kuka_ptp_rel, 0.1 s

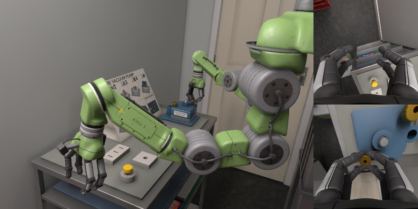R joints 39 10 79 15 48 -131 13, 477 -513 121, 0 0 -100, 100 -8 0, 2, tips 19 -9 145, 18 8 146, -18 4 146, -18 -3 144. L joints 29 -8 77 56 62 -150 -163, 494 422 177, 18 10 -98, 95 -28 14, 59, tips 18 38 147, 18 -38 147, -18 -38 147, -18 38 147. Torso joints 722. Base. Camera 60 879 644, 40 -84 -36, -89 -45 5

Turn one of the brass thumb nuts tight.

R: PTP_REL {A1 -0.04, A2 -0.25, A3 0.08, A4 0.32, A5 -0.02, A6 0.01, A7 11.87}
R: GRIP(0.0)
L: GRIP(59.8)
